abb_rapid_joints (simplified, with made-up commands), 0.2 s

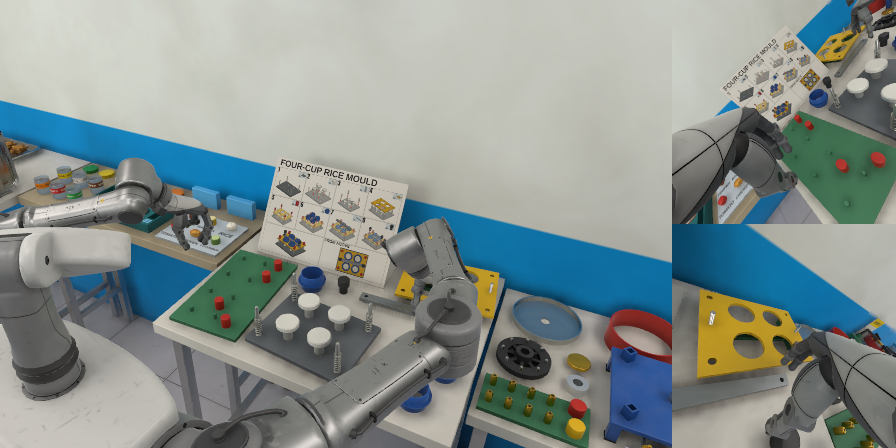R joints 82 40 -76 54 -122 70 -110, 826 -222 75, 0 0 -100, 84 -54 0, 81, tips 11 2 134, 26 100 135, 7 99 135, -11 43 72. L joints 41 78 -27 128 68 -75 42, 587 332 192, 0 0 -100, -97 26 0, 28, tips 15 -28 134, 25 -73 136, 6 -72 135, -11 -43 71. Torso joints 664. Base. Camera -142 -496 893, 74 43 -52, 51 -86 3
T_ROB_R: MoveAbsJ [82.4,40.2,-76.2,54.4,-121.9,70.5,-110.0], v10, fine, tool0;
T_ROB_R: g_MoveTo 80.8;
T_ROB_R: Set_thumb [10.7,2.5,134.0];
T_ROB_R: Set_index [25.7,99.5,135.3];
T_ROB_R: Set_middle [6.7,99.4,135.3];
T_ROB_R: Set_ring [-10.9,43.4,71.8];
T_ROB_L: MoveAbsJ [40.9,77.6,-27.2,128.2,67.8,-74.9,42.3], v10, fine, tool0;
T_ROB_L: g_MoveTo 28.3;
T_ROB_L: Set_thumb [14.9,-28.4,134.4];
T_ROB_L: Set_index [25.5,-73.3,135.7];
T_ROB_L: Set_middle [6.3,-72.4,135.1];
T_ROB_L: Set_ring [-10.7,-43.4,71.0];
Set_torso [664.0];
Set_base [0.0,0.0,0.0];

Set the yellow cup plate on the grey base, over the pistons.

T_ROB_R: MoveAbsJ [82.3,39.8,-76.1,53.7,-121.8,70.3,-110.4], v200, fine, tool0;
T_ROB_R: g_MoveTo 81.0;
T_ROB_R: Set_thumb [11.1,2.2,134.0];
T_ROB_R: Set_index [25.6,99.7,135.3];
T_ROB_R: Set_middle [6.4,98.9,135.3];
T_ROB_R: Set_ring [-10.9,44.1,71.3];
T_ROB_L: MoveAbsJ [41.1,77.3,-27.5,127.8,67.8,-75.0,42.1], v200, fine, tool0;
T_ROB_L: Set_thumb [14.8,-28.5,134.4];
T_ROB_L: Set_index [25.5,-73.2,135.7];
T_ROB_L: Set_middle [6.2,-72.5,135.0];
T_ROB_L: Set_ring [-10.7,-43.1,71.0];
Set_base [30.7,0.0,0.1];
